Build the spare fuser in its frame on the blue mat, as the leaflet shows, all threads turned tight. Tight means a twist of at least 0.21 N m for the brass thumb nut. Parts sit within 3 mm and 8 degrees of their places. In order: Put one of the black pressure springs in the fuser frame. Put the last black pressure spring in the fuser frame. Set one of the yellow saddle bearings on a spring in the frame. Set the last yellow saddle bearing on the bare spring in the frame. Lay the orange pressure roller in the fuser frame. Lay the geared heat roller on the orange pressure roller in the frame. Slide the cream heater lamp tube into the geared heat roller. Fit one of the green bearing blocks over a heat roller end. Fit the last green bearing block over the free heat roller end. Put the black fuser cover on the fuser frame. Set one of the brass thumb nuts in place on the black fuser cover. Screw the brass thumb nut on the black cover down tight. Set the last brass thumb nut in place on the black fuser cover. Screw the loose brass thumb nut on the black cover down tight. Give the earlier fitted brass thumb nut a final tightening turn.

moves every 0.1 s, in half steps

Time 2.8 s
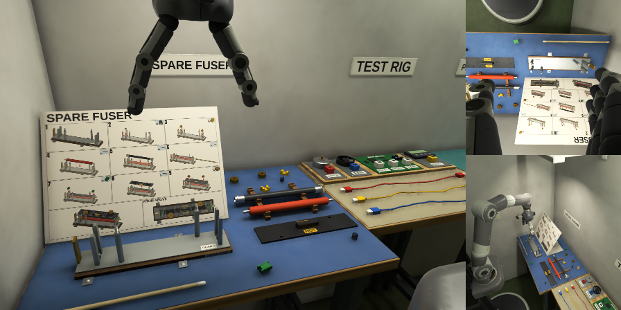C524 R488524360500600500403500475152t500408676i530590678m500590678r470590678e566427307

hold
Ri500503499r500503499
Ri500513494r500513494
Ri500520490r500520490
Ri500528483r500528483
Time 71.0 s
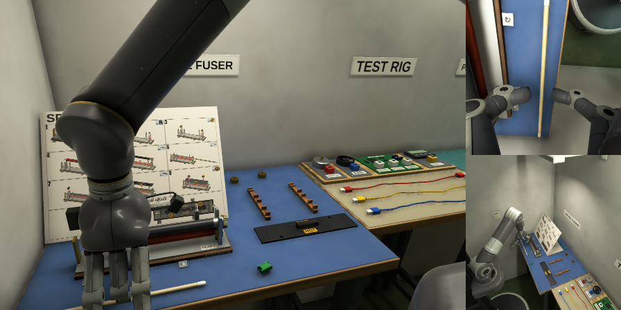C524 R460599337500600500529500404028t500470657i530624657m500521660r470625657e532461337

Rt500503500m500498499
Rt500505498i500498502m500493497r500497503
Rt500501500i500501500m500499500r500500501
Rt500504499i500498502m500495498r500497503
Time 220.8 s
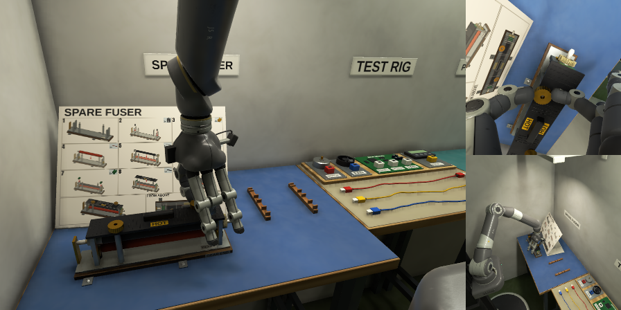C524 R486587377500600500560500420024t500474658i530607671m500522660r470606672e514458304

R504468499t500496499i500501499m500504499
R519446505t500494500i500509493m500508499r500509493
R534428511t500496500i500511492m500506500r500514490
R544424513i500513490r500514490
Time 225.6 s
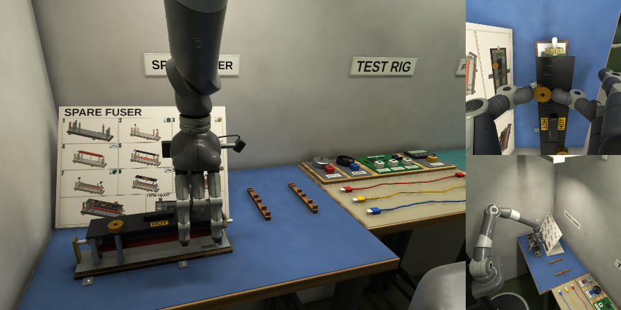C524 R485586377500600500522500402026t500473658i530595676m500522660r470594677e507465296

R523446506t500495500i500515492m500507500r500515492e522468493
R536430511t500496500i500519489r500517491e531456493
R542424513i500518489r500520488e536454495
R542428513i500515489r500516489e536458497
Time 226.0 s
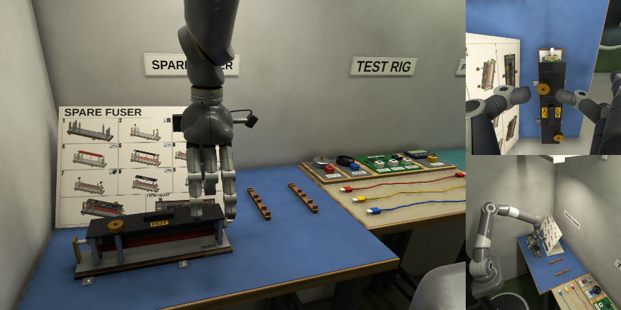C524 R492572379499600500522500402036t500469657i530612667m500528660r470611668e513456294

R532446510i500512491r500513490e525470498
R521466505r500508493e515482498
R512484503i500504496e506492500
Rr500502498e502498500
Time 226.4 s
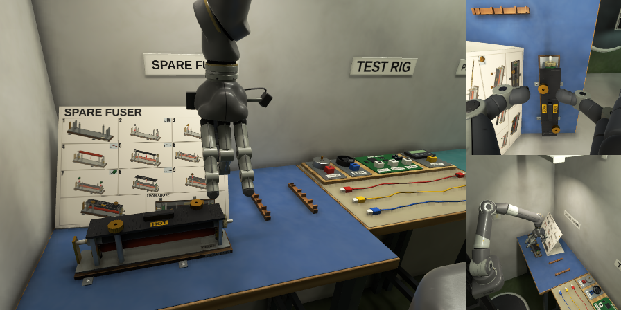C524 R497563380499600500522500402037t500468657i530624658m500529660r470623658e517451294

Ri500502498
Ri500503497
Ri500503497
Ri500505496
Ri500505496
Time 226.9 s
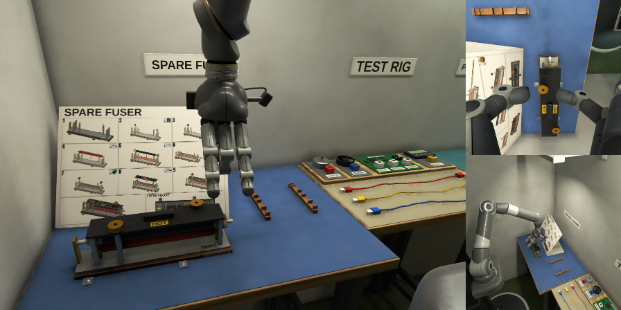C524 R497563380500600500522500402038t500468657i530620661m500529660r470624657e517451294

hold
hold
hold
hold
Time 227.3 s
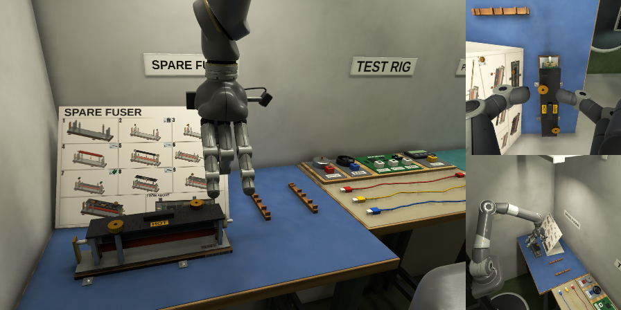C524 R497563380500600500522500402038t500468657i530625657m500529660r470624657e517451294

hold
hold
hold
hold
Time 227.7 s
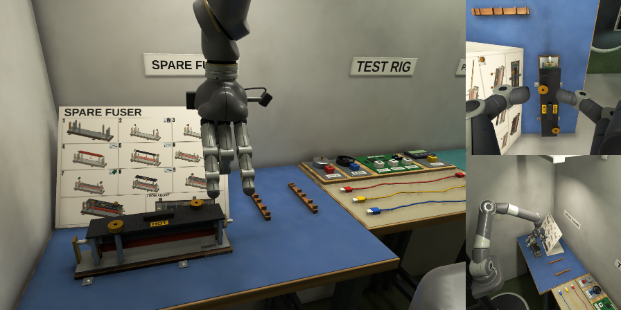C524 R497563380500600500522500402038t500468657i530625657m500529660r470624657e517451294

hold
hold
hold
hold
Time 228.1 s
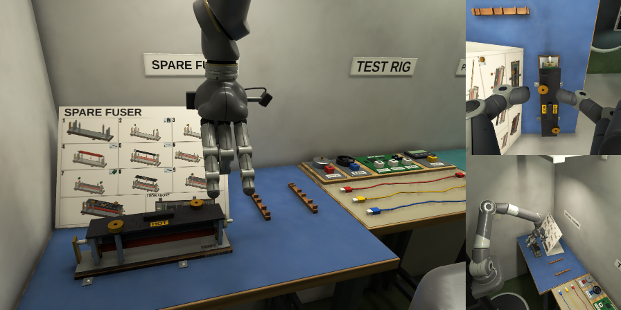C524 R497563380500600500522500402038t500468657i530625657m500529660r470624657e517451294

done
